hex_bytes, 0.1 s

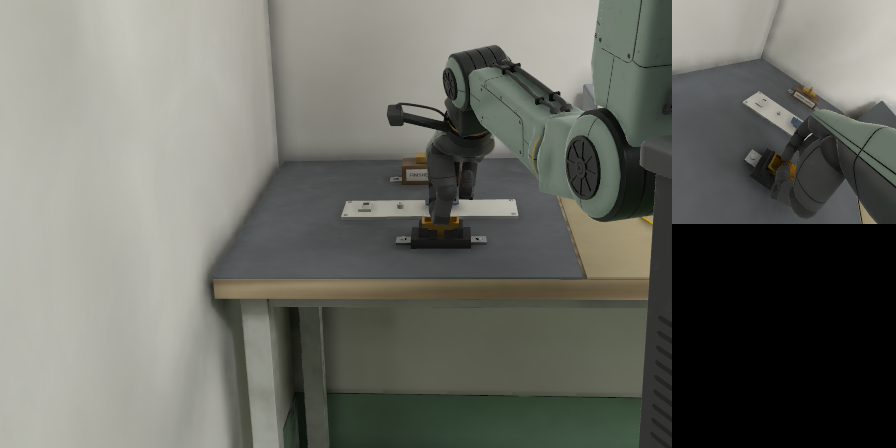R 124 448 1289, -12 99 0, 5 0 100, 2, tips 22 40 129, 25 69 131, 8 53 78, -14 50 70. Camera 1300, -2 33 95, 100 5 0

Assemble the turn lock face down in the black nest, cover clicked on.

8078067DE800800800F398017E98017FF81E8018007FF80D8007F980D
